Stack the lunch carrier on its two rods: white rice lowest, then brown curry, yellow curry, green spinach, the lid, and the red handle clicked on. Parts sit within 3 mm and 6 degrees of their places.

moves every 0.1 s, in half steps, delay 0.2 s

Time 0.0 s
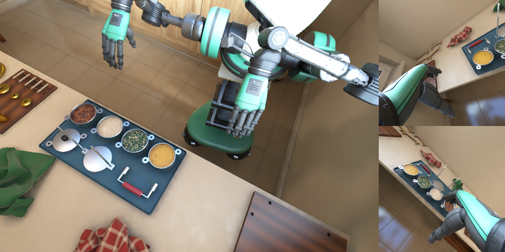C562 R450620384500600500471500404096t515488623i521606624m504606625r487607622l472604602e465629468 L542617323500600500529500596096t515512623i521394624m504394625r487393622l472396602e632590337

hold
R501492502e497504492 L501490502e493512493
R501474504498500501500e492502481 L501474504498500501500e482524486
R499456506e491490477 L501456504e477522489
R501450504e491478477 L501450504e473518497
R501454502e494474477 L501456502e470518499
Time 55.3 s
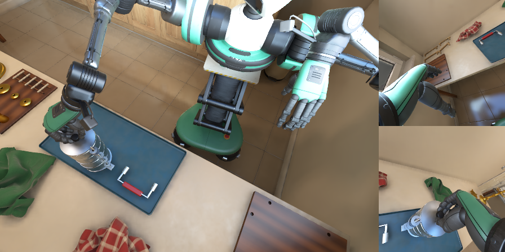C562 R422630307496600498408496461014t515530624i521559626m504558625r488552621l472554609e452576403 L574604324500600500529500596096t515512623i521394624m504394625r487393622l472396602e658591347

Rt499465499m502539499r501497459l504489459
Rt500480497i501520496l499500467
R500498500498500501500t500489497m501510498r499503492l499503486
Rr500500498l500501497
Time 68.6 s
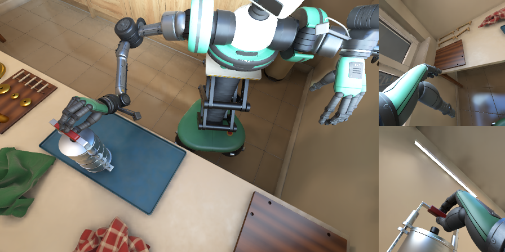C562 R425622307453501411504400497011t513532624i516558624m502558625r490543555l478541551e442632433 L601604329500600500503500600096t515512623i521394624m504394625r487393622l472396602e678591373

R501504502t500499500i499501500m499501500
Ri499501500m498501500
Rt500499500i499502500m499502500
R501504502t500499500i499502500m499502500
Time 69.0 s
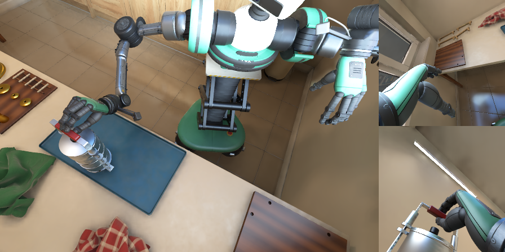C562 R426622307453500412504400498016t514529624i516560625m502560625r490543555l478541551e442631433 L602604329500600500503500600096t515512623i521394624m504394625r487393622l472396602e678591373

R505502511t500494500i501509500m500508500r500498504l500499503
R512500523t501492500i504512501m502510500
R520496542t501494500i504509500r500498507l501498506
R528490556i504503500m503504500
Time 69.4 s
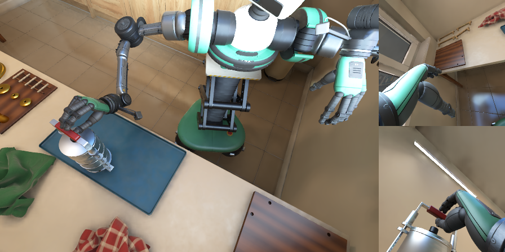C562 R427622309453500412504400498028t514524624i518569625m502567625r490541558l478541553e443633436 L602605329500600500503500600096t515512623i521394624m504394625r487393622l472396602e678591373

R533482567i503499500m503501500r500500503l500500503e533520570
R535478569i503499500r500500502l500500502e534510571
R529482553t501500500r500500502
R519488533l501500502
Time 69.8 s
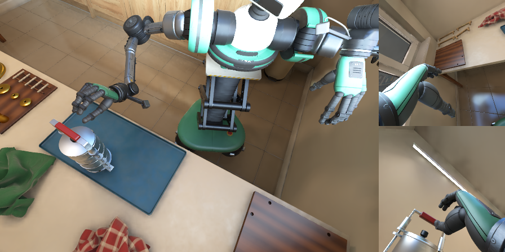C562 R434619322453501412504400498035t514522624i522571625m506571625r490541563l478540557e450637450 L602604330500600500503500600096t515512623i521394624m504394625r487393622l472396602e678591373

R508494514r500500502
hold
hold
hold
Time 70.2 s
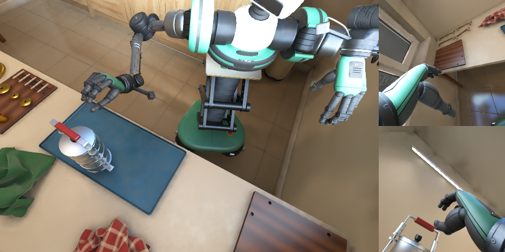C562 R436617327453500412504400498034t515522624i523571625m506571625r490541566l479539559e453638454 L602605330500600500503500600096t515512623i521394624m504394625r487393622l472396602e678591373

hold
Rt500501500
hold
hold
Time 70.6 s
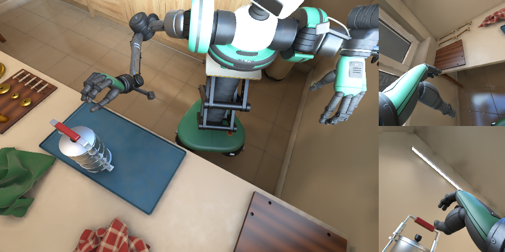C562 R436617327453500412504400498034t515522624i523571625m506571625r490541566l479539559e453638454 L602604330500600500503500600096t515512623i521394624m504394625r487393622l472396602e678591373

hold
hold
hold
hold
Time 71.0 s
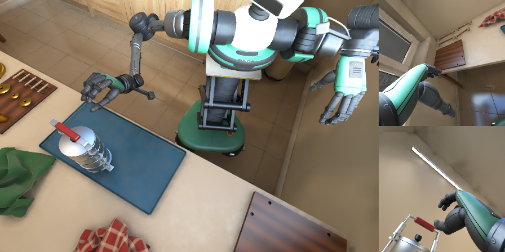C562 R436617327453500412504400498034t515522624i523571625m506571625r490541566l479539559e453638454 L602604330500600500503500600096t515512623i521394624m504394625r487393622l472396602e678591373

done
